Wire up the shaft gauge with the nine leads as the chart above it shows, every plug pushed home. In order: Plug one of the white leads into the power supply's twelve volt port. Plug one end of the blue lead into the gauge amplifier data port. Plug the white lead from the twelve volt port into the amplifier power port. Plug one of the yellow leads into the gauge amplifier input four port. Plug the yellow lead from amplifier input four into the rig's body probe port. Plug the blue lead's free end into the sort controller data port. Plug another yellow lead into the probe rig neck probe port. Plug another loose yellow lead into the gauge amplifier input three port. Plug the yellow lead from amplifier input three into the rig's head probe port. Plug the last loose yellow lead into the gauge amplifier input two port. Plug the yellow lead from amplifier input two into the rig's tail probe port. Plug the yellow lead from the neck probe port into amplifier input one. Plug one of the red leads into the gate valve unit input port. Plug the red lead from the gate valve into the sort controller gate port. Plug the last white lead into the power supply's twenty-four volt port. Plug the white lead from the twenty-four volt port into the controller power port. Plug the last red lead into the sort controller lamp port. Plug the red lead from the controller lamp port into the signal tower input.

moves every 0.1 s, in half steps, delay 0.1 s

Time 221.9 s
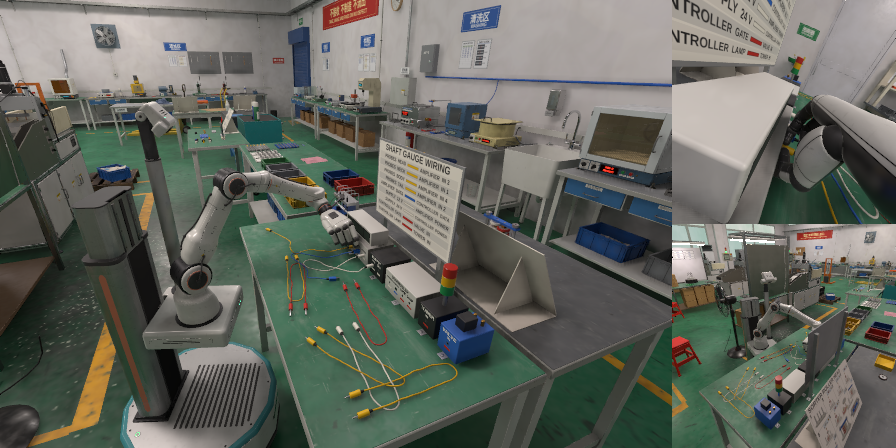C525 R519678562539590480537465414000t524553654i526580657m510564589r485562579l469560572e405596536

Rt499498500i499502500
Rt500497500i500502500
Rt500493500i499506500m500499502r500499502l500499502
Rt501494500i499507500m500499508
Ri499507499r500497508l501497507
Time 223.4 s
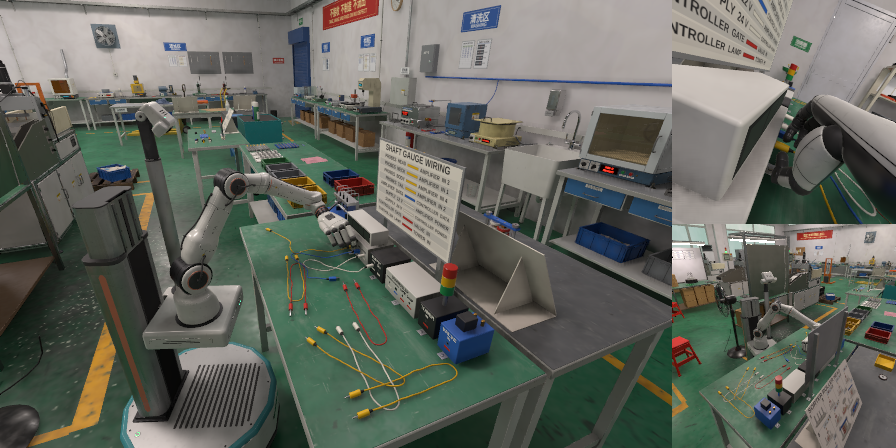C525 R517678560542586472534456417010t524545654i525589657m509562605r486557594l470555585e405597538

Rt501504501i501495500
Ri501495500
Rt500504500i500494500
Rt500503500i500495500
Rt500503500i501495500
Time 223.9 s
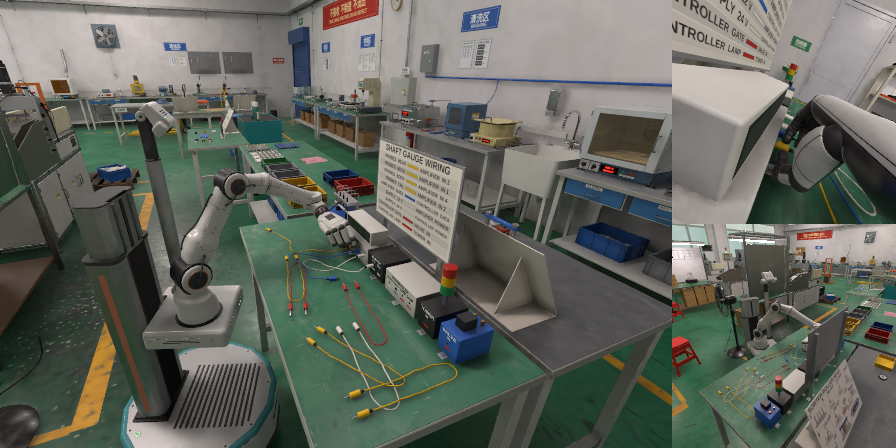C525 R517678560542586472534456417001t524550655i525583657m509562605r486557594l470555585e405597538

Rt500499499i500499499
Rt501504497i501493496m500500498r500500498l500500498
Rt501511494i502488493m500499495r500500496l501500496
Rt502516492i503484491r500500496
Rm500500495r500500496l501501496
Rt502516493i503484492m500500495r500500496l501501496
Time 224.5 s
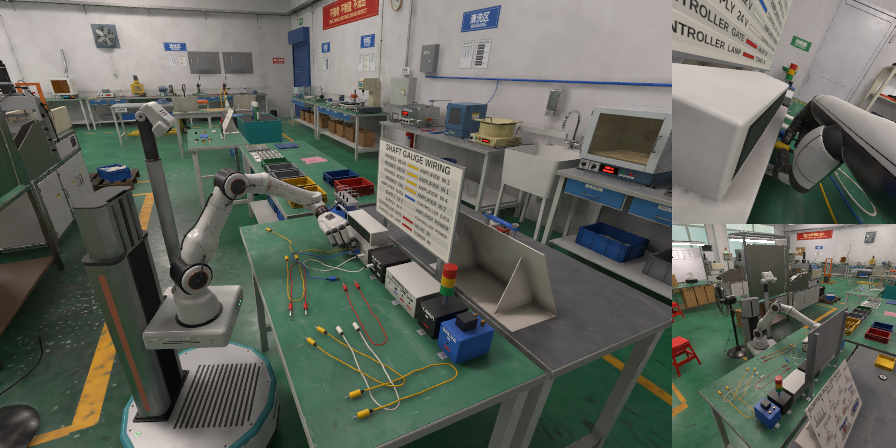C525 R517678560542586472534456417000t525551653i526580656m509561601r486557590l470555581e405597538

Rr500501496
Rm500500496r500501496l501501497
Rm500500496r500501496l500501497
hold
Rm500500496r500501496l500501497
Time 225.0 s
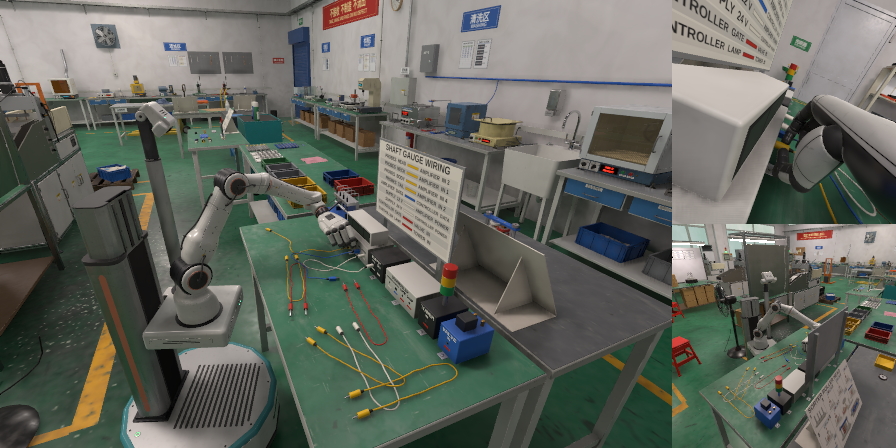C525 R517678560542586472534456417000t525552654i526580657m509561594r486558584l470557576e405597538

hold
Rt502514493i503485491m500501497r500501497l500501498
R500498500
Ri503485492m500502498r499502498l500501499
R501498502
R504498503
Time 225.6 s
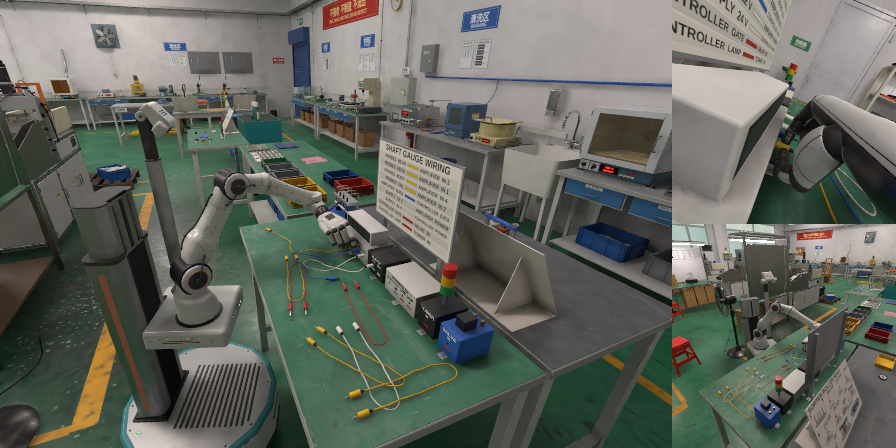C525 R517678560542586472534456417000t525552654i526580656m509563589r486560580l469559572e405597538

R506498504
R507498505
R509498504
R509498504
R510498506t502513494
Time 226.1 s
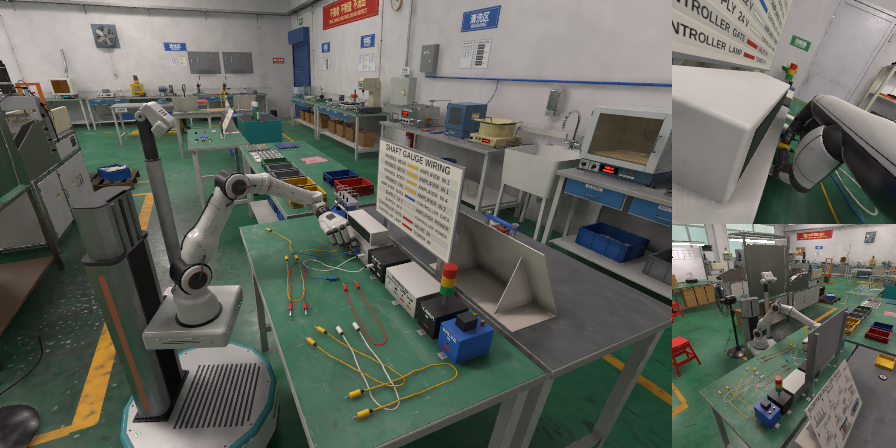C525 R518678560542586472534456416000t524552653i526580657m509564589r486560579l469559572e406598538

R513498507
R513498507
hold
hold
hold
R503498501
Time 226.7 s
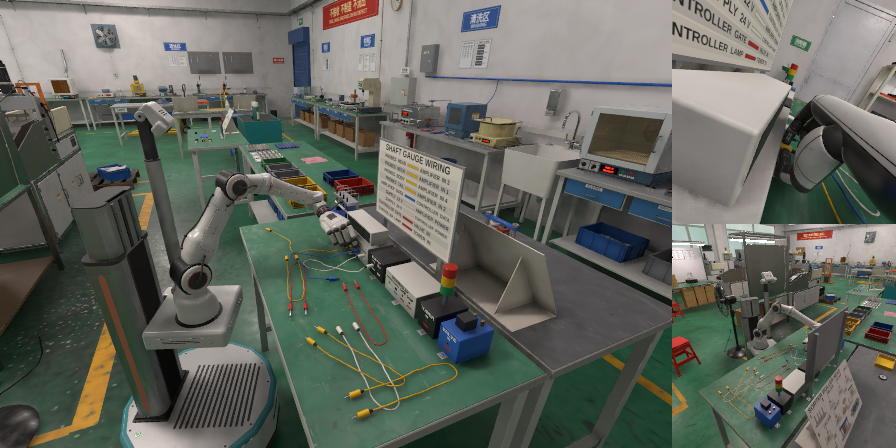C525 R518678561542586472534457416000t522553653i526580657m509564589r486560579l469559572e407598539

R498498496500500500500t503510496i502488494
R498498496t501503498i501496498
Rt499500500i500501500
Rt499499500i500501500
Rt500498500i500502500
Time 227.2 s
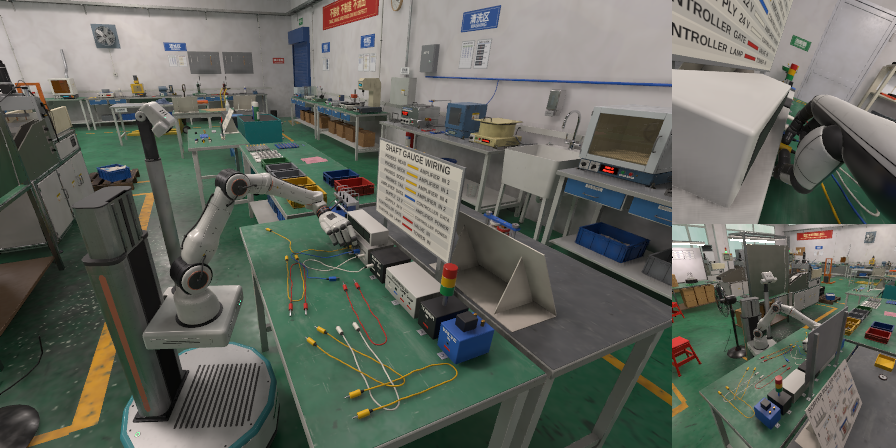C525 R518678561542586472534457416000t522551653i526582657m509564589r486560579l469559572e406598538

Rt500498500i500502500
Rt501494500i499507499m500499503r500499502l500499502
Rt501494500m500499508r501496504
Rt502496501i499504500m500498512r500498509l501497507
Rm500498510r500499506l501499504
R495496498m500500508r500500504l501498507
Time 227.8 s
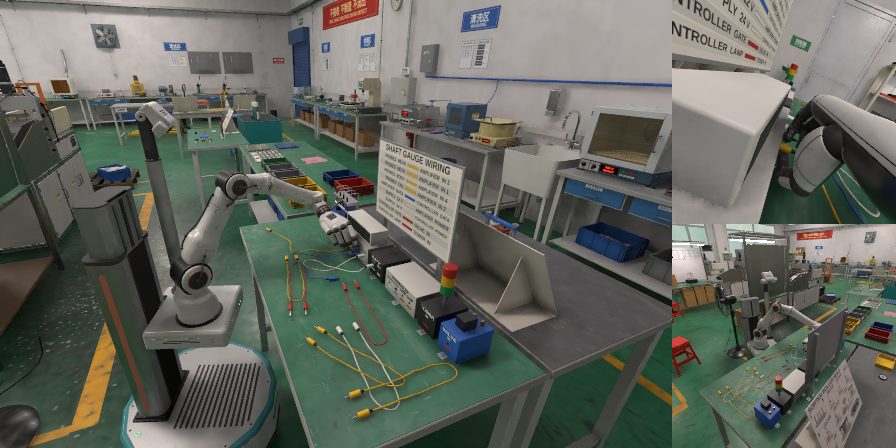C525 R518678561542586472534457416010t523544654i525589657m509562598r486557586l469557577e406598538

R483480502500496500500m500500503r500500503l501499506
R468460507503490501500m500501503
R453446513505476502500r500500503
R445446519506462504500m500501502r500500503
R437462525507454505500r500500503l500500501
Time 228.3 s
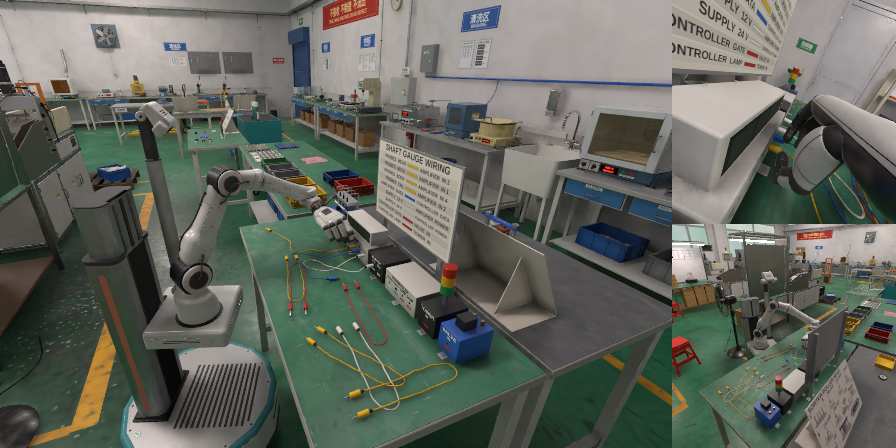C525 R511670564545587480545459421010t524545654i525589657m509562604r486557591l470556584e394589528

R430482531508452507500
R428492534508450507500
R428496536509450509500r500500501
R428498536507450510500
R430498535507452510500
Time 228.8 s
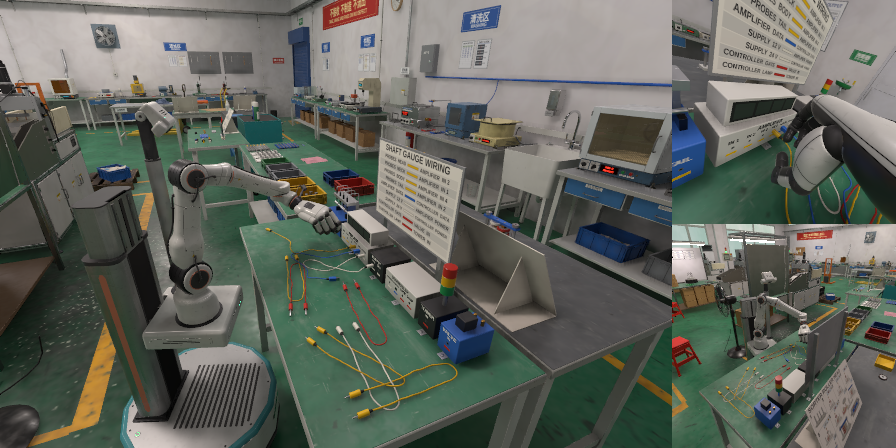C525 R492666575542590506578467447010t524545654i525589657m509562605r486557594l469556585e374582508

R429498538505450511500
R431496537504450512500
R431496537504450512500
R432498539504450512500
R435498539502450513500
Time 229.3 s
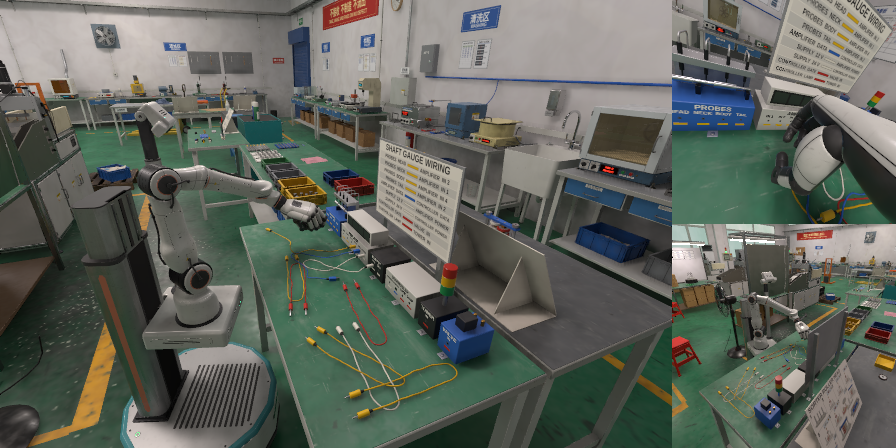C525 R472666586527593525596476488010t524545654i525589657m509562605r486557594l469556585e361582492

R437498539502450513500
R440498537501452511500
R447498533501458511500
R451496531498462510500
R452496533498462510500
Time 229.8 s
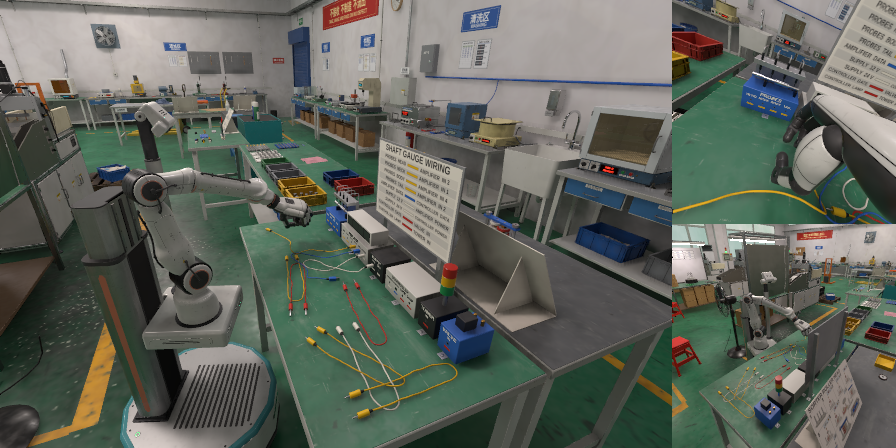C525 R455667597506595531595485529010t524545654i525589657m509562605r486557594l469556585e356584487

R452496533500462509500
R448498535498460510500
R445500539496458511500
R443500542496456511500
R437500545496454509500
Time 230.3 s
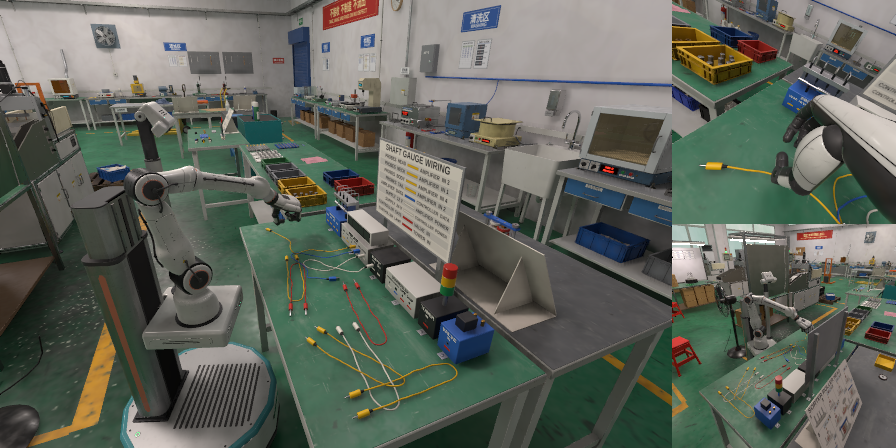C525 R440667606489596526578493562010t524545654i525589657m509562605r486557594l469556585e359583491

R437500543496454509500
R446502536497460508500
R461508529499468507500
R474516520498478505500
R485516510498488505500
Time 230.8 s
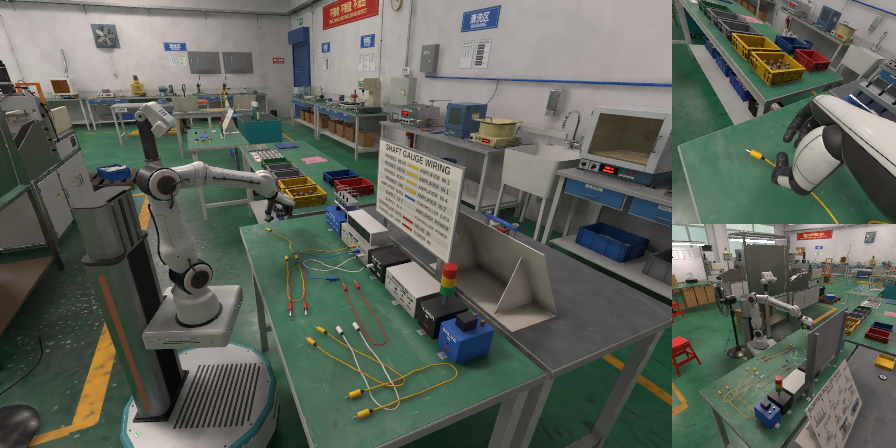C525 R425668616477596515552499586010t524545654i525589657m509562605r486557594l469556585e365582498

R493510504
hold
hold
hold
R494508501
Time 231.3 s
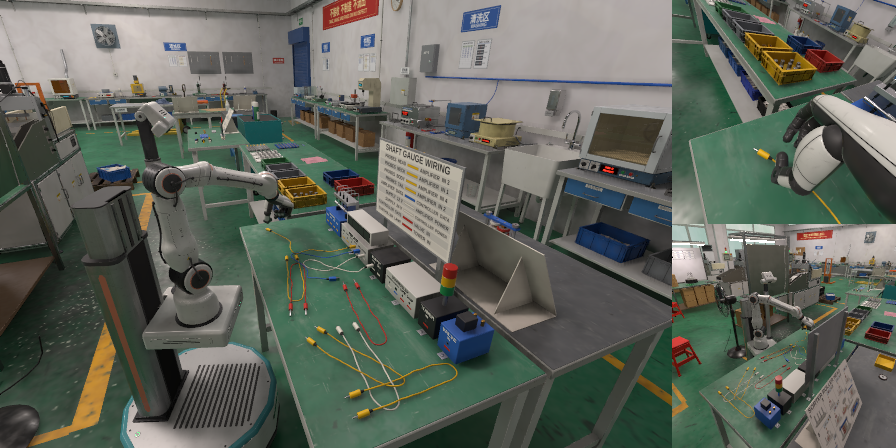C525 R424670617474596513549501587010t524545654i525589657m509562605r486557594l469556585e366582499

R487518504
R480528510
R479534513502502499500
R479540511
R481542507
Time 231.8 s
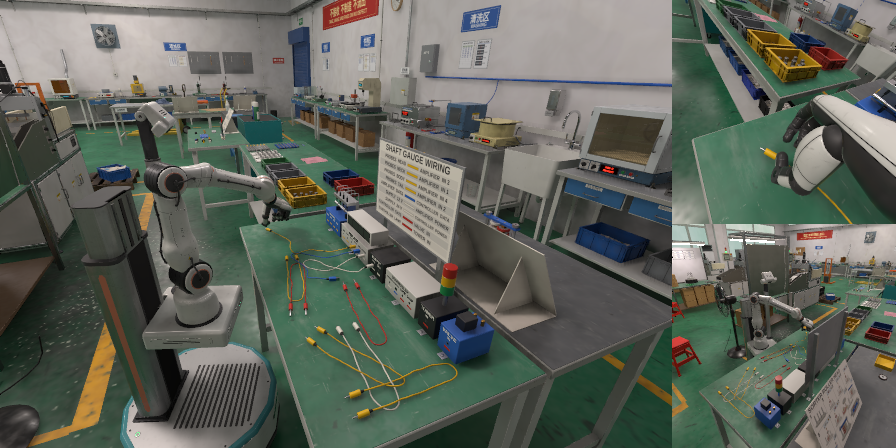C525 R420677619475596514549501587010t524545654i525589657m509562605r486557594l469556585e368581500

R490536503
R497530499
R500520500
R499516498
R499510498
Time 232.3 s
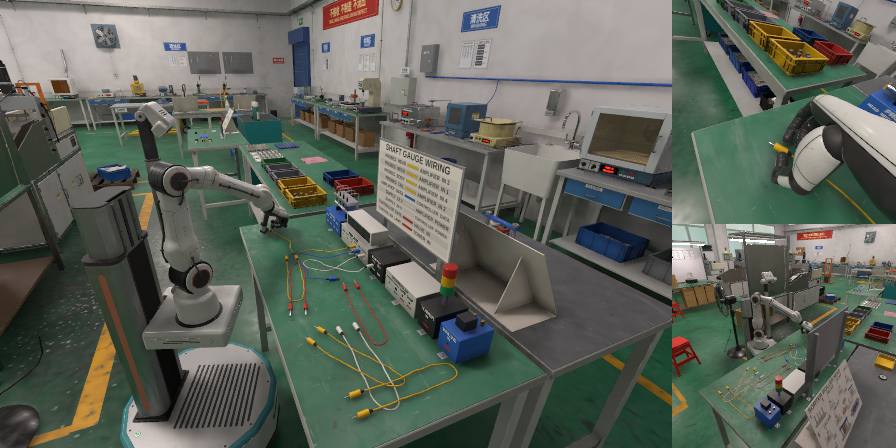C525 R418686621475596514550500587010t524545654i525589657m509562605r486557594l469556585e369581503

R501506497
hold
hold
R499502498t500502500i500497500
Rt500504500i500495500
hold
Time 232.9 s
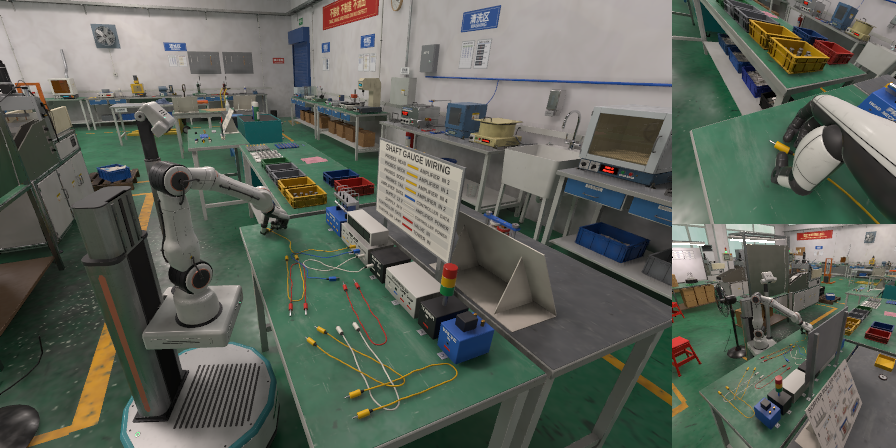C525 R418687621475596514550500587008t524546654i525587656m509562605r486557594l469556585e370581503

Rt500503500i500495500
Rt500502501i501495501
Rt500502501
Rt500499500i500500501
Rt500504498i500496497m500500499r500500498l501500499
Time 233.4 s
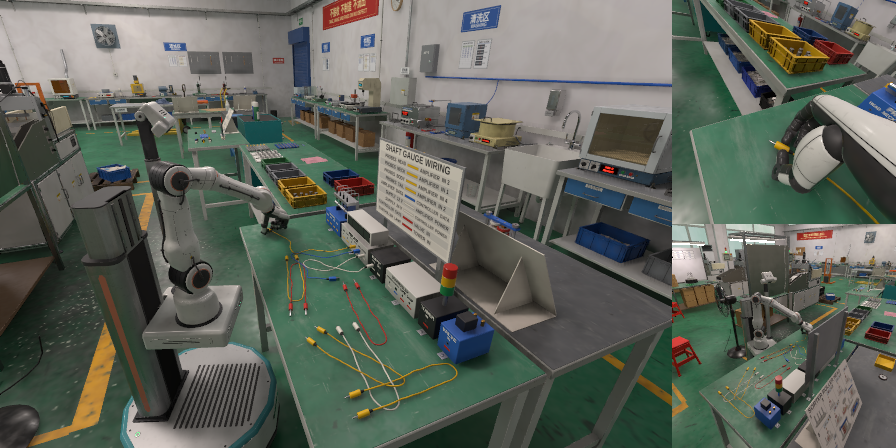C525 R418687621475596514550500587001t525549655i526581657m509562605r486557594l469556585e370581503

Rt501509495i501491494m500499495r500500496l501501496
Rt502514493i503486492r500500496
Rt502513494m500500495r500500496l501501496
Rt501510497i501491496m500500495r500500496l501501497
Rt501505499i500495498r500500496l501501497
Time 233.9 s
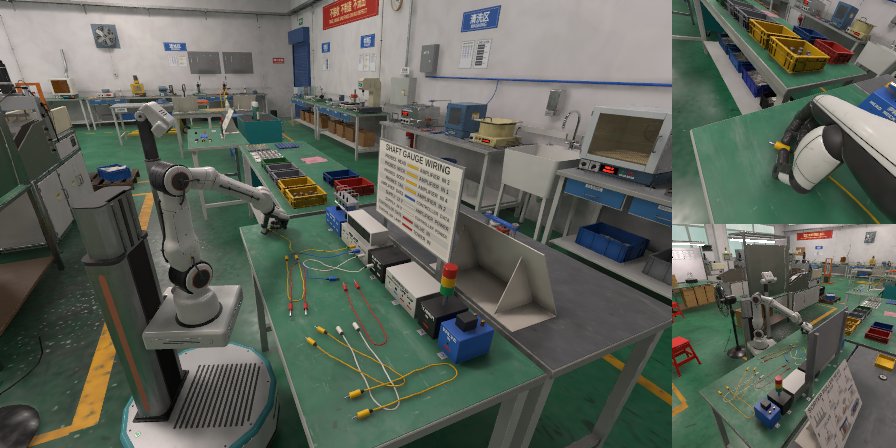C525 R418687621475596514550500587000t525551653i527579655m509562599r486557589l470557580e370581503

Rm500500496r500501496l500501497
Rt501506498m500500496r500501496l500500497
Rt501508497i501493496m500500496r499501496l500500497
Rt502509497i502491496m500500496r499501496l500501497
R501496497t502512495i502489494m500501497l500501497
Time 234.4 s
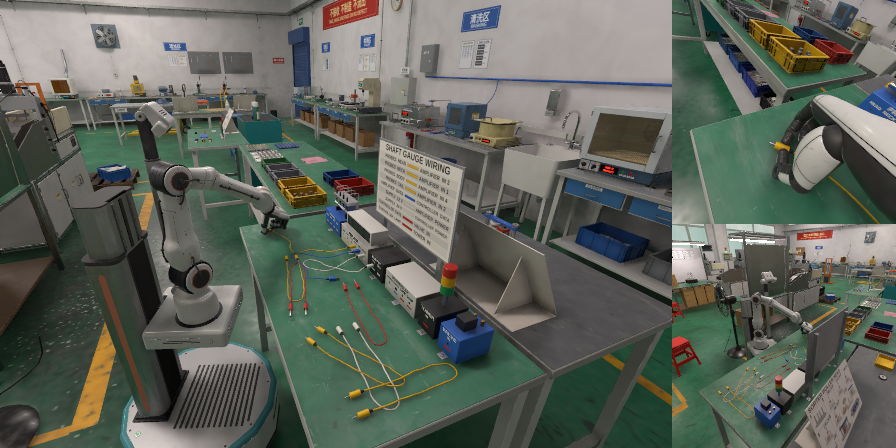C525 R418687620475596514550500587000t524551653i526579656m510562593r486558583l470558575e370581503

R501474497500502500500t502513495i502488494m500501497r500502498
R504452498500506500500t501509497i501491496m500502498r500502498l500501498
R510442497500520500500t502509496i502490495
R515446495500532500500t502511495i502489494r499502499
R519446493500538500500t503513494i503487492
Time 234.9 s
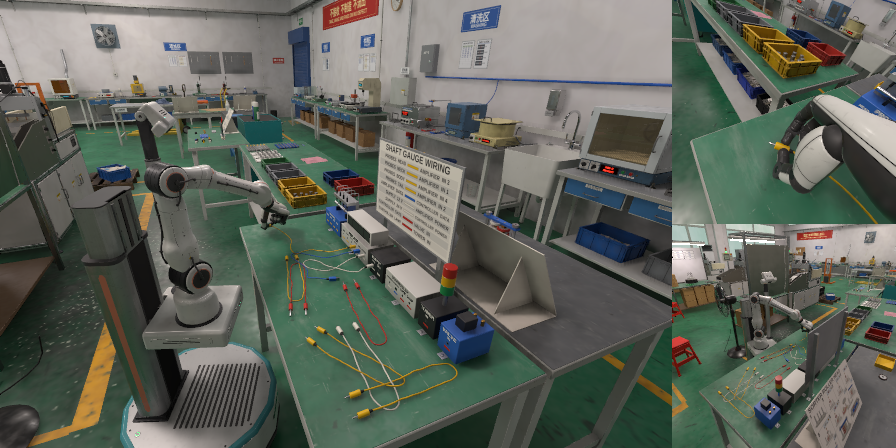C525 R419678620476596517559500581000t524551654i526579656m510564589r486560579l469560572e366582497

R521450494500538500500
R524450495500540500500t503515494i503485493
R530450494497544499500
R538450492497548499500
R547454492499552498500
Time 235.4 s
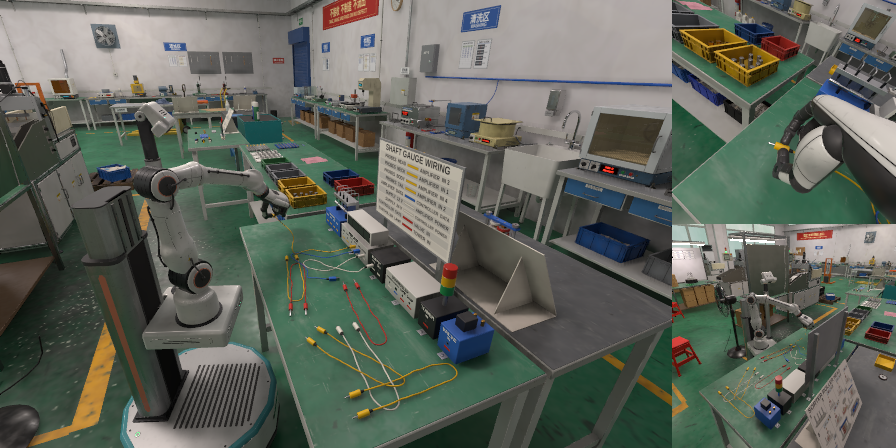C525 R426666619482595524583501556000t525552654i527579657m510564589r485561579l469560572e364582492

R555462493499552498500
R559472493497552499500
R563482491497552499500
R563490491499550498500
R563496491499550498500
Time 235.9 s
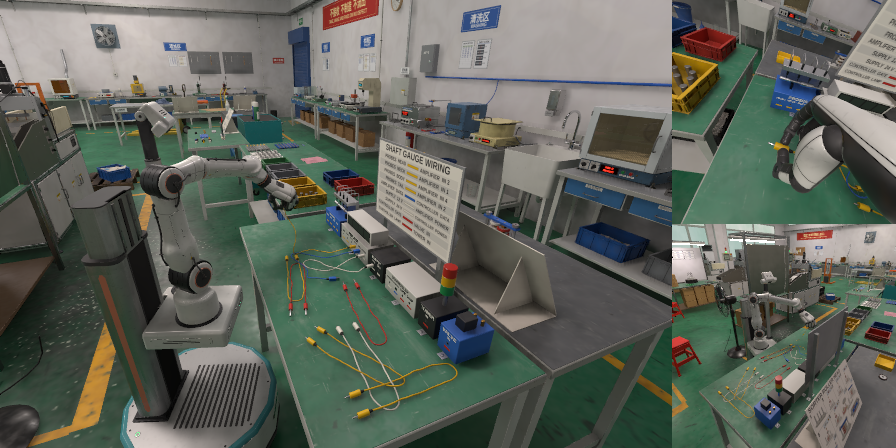C525 R443656617497595530600501506000t525552654i527579657m510564589r485561579l469560572e368581500

R565500492497552499500
R565502492497552499500
R563508493497552499500
R563514493498552501500
R562524494500552500500
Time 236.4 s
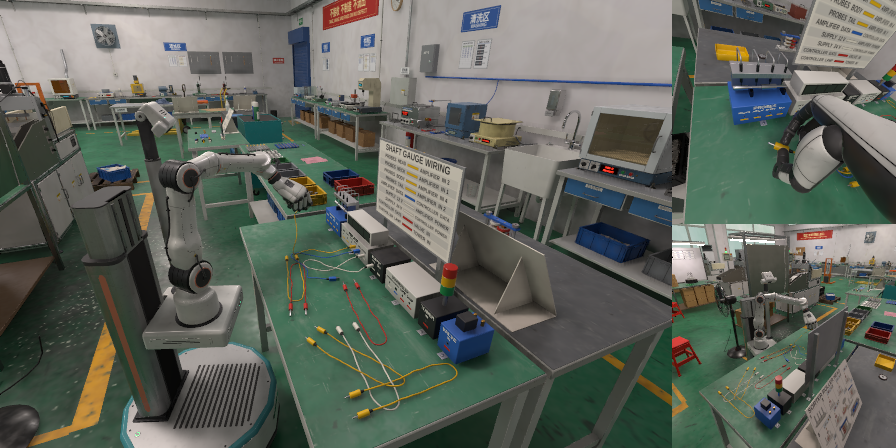C525 R459656615509596528593501464000t525552654i527579657m510564589r485561579l469560572e374582513

R557532494499552498500
R548542494497552499500
R541550497498550501500
R538556499500552500500
R537556502500550500500
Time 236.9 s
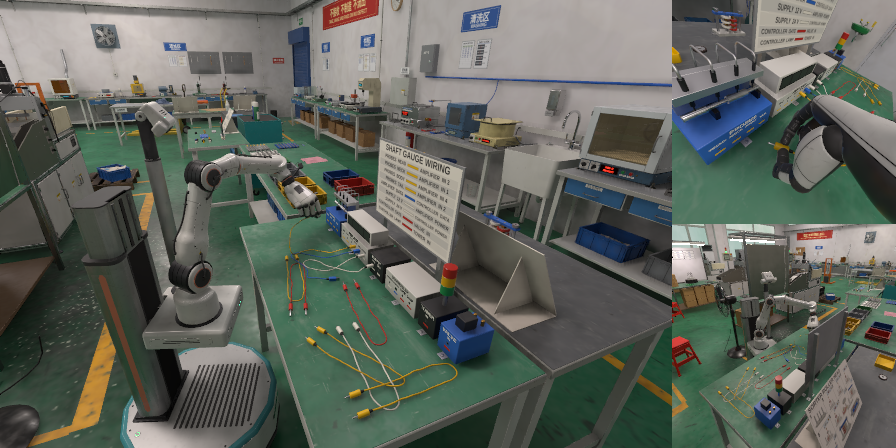C525 R474665614521596520566502425000t525552654i527579657m509564589r485561579l469560572e386588533

R535548507498544501500
R534536510498534501500
R530526510500522500500
R526518507502510499500
R515508504
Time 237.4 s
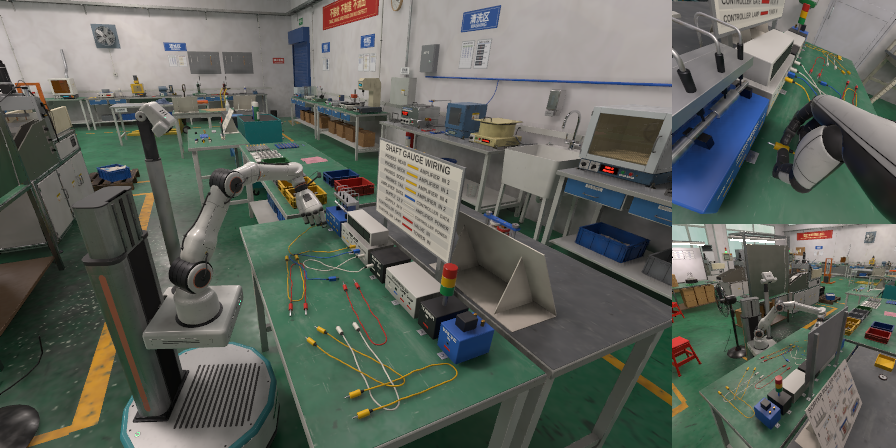C525 R484677615526596511533501406000t525552654i527579657m510564589r485561579l469560572e398601550

R504502500500500500500
R497498499t503513494i501487492
Rt503509496i500491494m500500499r500500499
Rt503506498i500494496
hold
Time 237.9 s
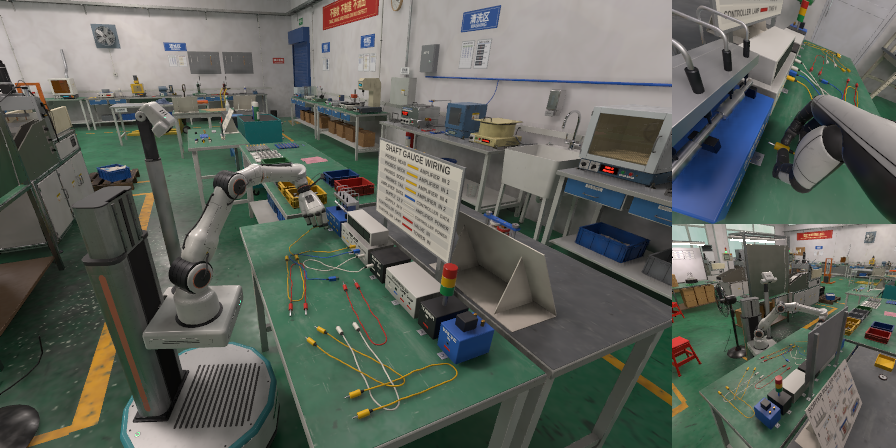C525 R486679616526596510532501405000t525551654i526579657m510564589r485561579l469560572e399603552

hold
R497496499t501507497i501493497m500500501
hold
hold
hold
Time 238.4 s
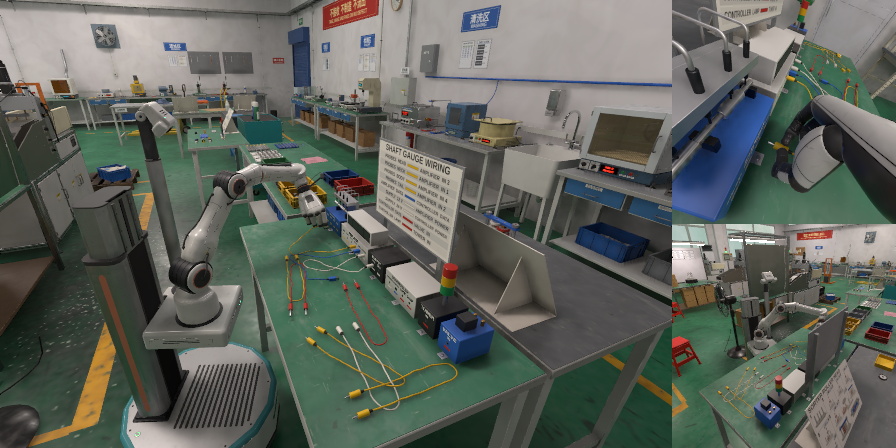C525 R486679616526596510532501405000t526551655i526579657m510564589r486561579l469560572e399602552

R504496498500494496500
R509494500498486492500
R509494500497484490500t501508497
R507494501500486491500t501509496i502491495
R507494501501492493500t501511495i502489494
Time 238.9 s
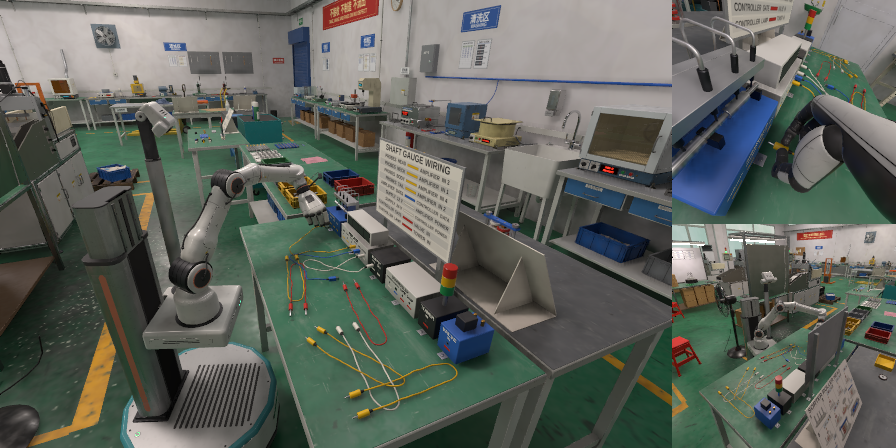C525 R488678616530595512541498409000t526551655i526579657m510564589r486561579l469560572e397600549

R510496502t501512494i502488493
R511498504500500500500t501511495i502489494
R510498502t500507497i501493497m500500499
R507498501
R505498502
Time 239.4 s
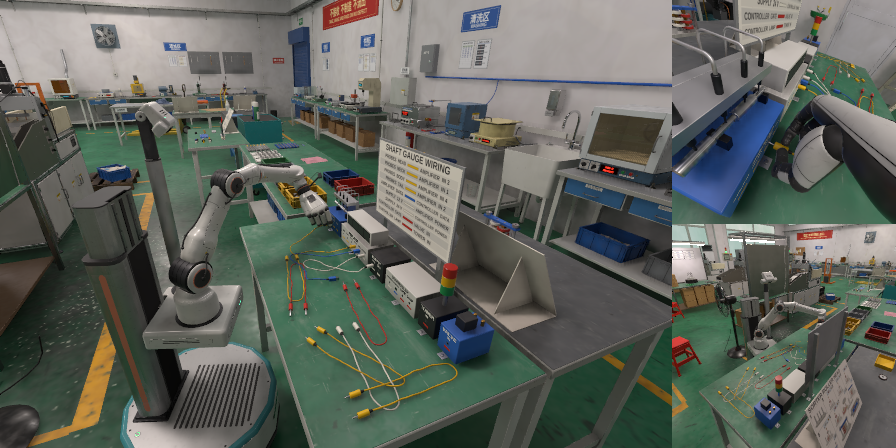C525 R491678617532594513543498410000t526551655i526579657m510564589r486561579l469560572e398601550

Rt502508496i502491495m500500501
Rt502510495i502490494
Rt502512495i502488494
Rt503513494i503487493
Rt503515493i503485492
R504496500i503485491
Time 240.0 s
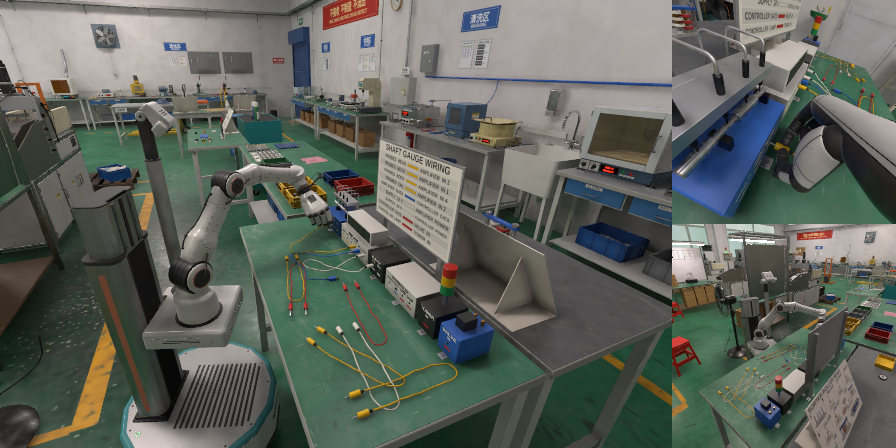C525 R491678618532594513543498410000t525552655i527579657m510564589r486561579l469560572e398601550

R507496501
hold
hold
R494498496
R485498492
